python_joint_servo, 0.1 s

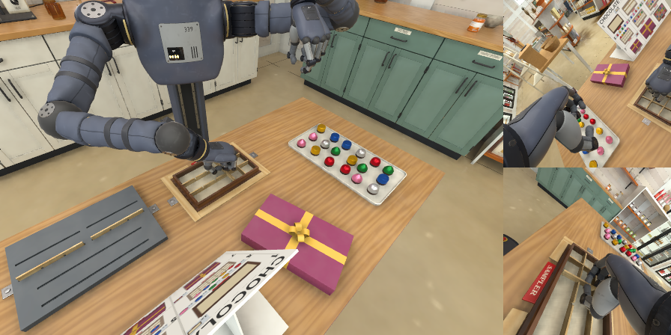R joints 65 23 -71 85 100 -68 -55, 490 32 -1, -1 11 -99, -29 95 11, 0, tips 18 38 106, 20 53 107, 7 43 67, -10 41 60, -21 40 54. L joints 102 64 -66 125 82 -98 58, 452 246 264, 0 0 -100, -100 0 0, 22, tips 16 -21 106, 17 -73 108, 6 -44 74, -10 -40 66, -22 -39 60. Torso joints 643. Base. Camera 966 -67 515, -64 26 -72, 33 94 4
right.servo_j([1.136, 0.395, -1.232, 1.490, 1.738, -1.195, -0.956])
right.gripper.move(0.000)
right.move_thumb(0.018, 0.038, 0.106)
right.move_index(0.020, 0.053, 0.107)
right.move_middle(0.007, 0.043, 0.067)
right.move_ring(-0.010, 0.041, 0.060)
right.move_little(-0.021, 0.040, 0.054)
left.servo_j([1.780, 1.109, -1.145, 2.178, 1.432, -1.704, 1.020])
left.gripper.move(0.022)
left.move_thumb(0.016, -0.021, 0.106)
left.move_index(0.017, -0.073, 0.108)
left.move_middle(0.006, -0.044, 0.074)
left.move_ring(-0.010, -0.040, 0.066)
left.move_little(-0.022, -0.039, 0.060)
torso.move(0.643)
base.move(0.000, 0.000, 0.000)

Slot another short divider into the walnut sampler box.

right.servo_j([1.129, 0.394, -1.234, 1.486, 1.733, -1.191, -0.961])
right.move_thumb(0.018, 0.039, 0.105)
right.move_index(0.020, 0.051, 0.106)
right.move_ring(-0.010, 0.041, 0.059)
left.gripper.move(0.023)
left.move_index(0.016, -0.073, 0.108)
left.move_middle(0.007, -0.044, 0.075)
left.move_ring(-0.010, -0.040, 0.067)
left.move_little(-0.021, -0.039, 0.060)
